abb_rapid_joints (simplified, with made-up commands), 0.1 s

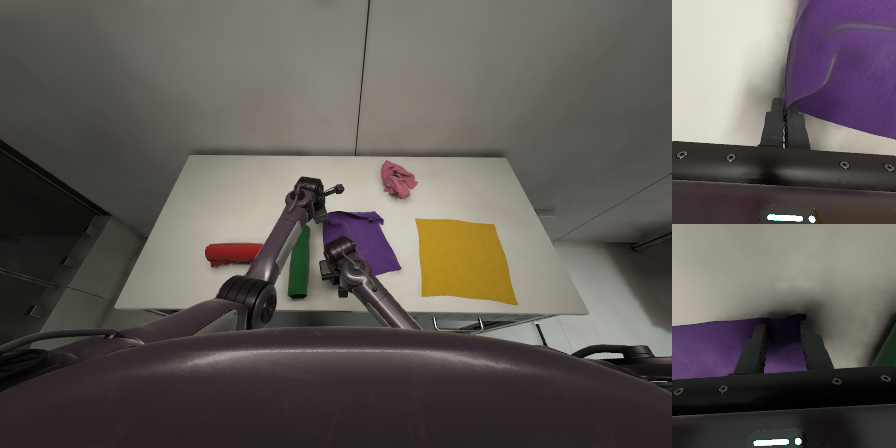R joints -1 1 -36 88 5 -86 20, 376 -8 894, 0 0 -100, -19 98 0, 33. L joints 27 -10 -10 53 -2 -70 -60, 605 49 916, 18 -13 -97, -95 -28 -14, 2. Torso joints 945. Base. Head 0 58. Camera 123 0 1642, 53 0 -85, 0 -100 0
T_ROB_R: MoveAbsJ [-1.2,0.5,-36.4,87.7,5.4,-86.0,19.9], v10, fine, tool0;
T_ROB_R: g_MoveTo 32.9;
T_ROB_L: MoveAbsJ [27.3,-10.4,-9.8,52.8,-1.8,-69.6,-59.7], v10, fine, tool0;
T_ROB_L: g_MoveTo 1.9;
Set_torso [945.5];
Set_base [0.0,0.0,0.0];
Set_head [0.0,58.1];

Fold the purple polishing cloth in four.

T_ROB_R: MoveAbsJ [-1.6,0.6,-35.6,87.4,5.2,-85.6,19.4], v40, fine, tool0;
T_ROB_R: g_MoveTo 26.0;
T_ROB_L: MoveAbsJ [27.4,-10.4,-9.8,52.7,-1.8,-69.7,-59.7], v10, fine, tool0;
T_ROB_L: g_MoveTo 0.0;
Set_base [0.2,0.1,0.0];
Set_head [0.0,58.0];
